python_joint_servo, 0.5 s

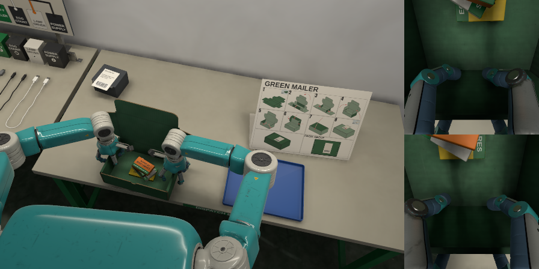R joints 70 36 -78 95 -104 80 -50, 435 -114 893, -1 0 -100, 55 -84 -1, 66, tips 0 -44 124, 35 0 123, 0 35 124, -36 0 124. L joints 66 34 -71 84 -107 83 -85, 484 135 889, 1 0 -100, -84 -54 -1, 43, tips 0 28 123, 28 0 123, 0 -29 124, -28 0 123. Torso joints 510. Base. Camera -133 -191 1983, 57 -1 -82, 7 -100 6
right.servo_j([1.220, 0.624, -1.364, 1.661, -1.810, 1.397, -0.867])
right.gripper.move(0.066)
right.move_thumb(0.000, -0.044, 0.124)
right.move_index(0.035, 0.000, 0.123)
right.move_middle(0.000, 0.035, 0.124)
right.move_ring(-0.036, 0.000, 0.124)
left.servo_j([1.150, 0.591, -1.232, 1.474, -1.872, 1.454, -1.483])
left.gripper.move(0.043)
left.move_thumb(0.000, 0.028, 0.123)
left.move_index(0.028, 0.000, 0.123)
left.move_middle(0.000, -0.029, 0.124)
left.move_ring(-0.028, 0.000, 0.123)
torso.move(0.510)
base.move(0.000, 0.000, 0.000)

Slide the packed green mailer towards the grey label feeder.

right.servo_j([1.215, 0.623, -1.368, 1.659, -1.817, 1.390, -0.869])
right.gripper.move(0.039)
right.move_thumb(0.000, -0.031, 0.122)
right.move_index(0.022, 0.000, 0.121)
right.move_middle(0.000, 0.022, 0.122)
right.move_ring(-0.021, 0.000, 0.122)
